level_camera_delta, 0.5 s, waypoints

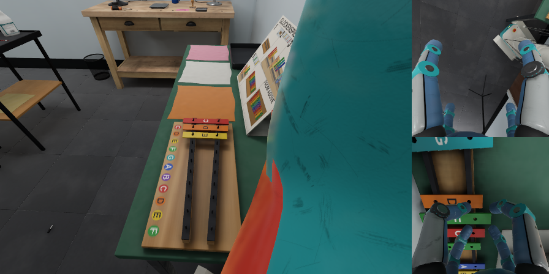R 374 372 356, 1 100 1, -67 0 74, 40, tips 0 -27 123, 26 0 123, 0 27 123, -27 0 123. L -490 -85 -111, 1 100 0, 50 -1 87, 126, tips 0 73 123, 73 0 123, 0 -73 123, -73 0 123. Base. Head -60 45. Camera 424, 0 71 71, 100 0 0

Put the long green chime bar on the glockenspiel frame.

R524510516499499500499t500500500i501500500m500500500r500500500 L500500500500499500500 B500500500 E500495
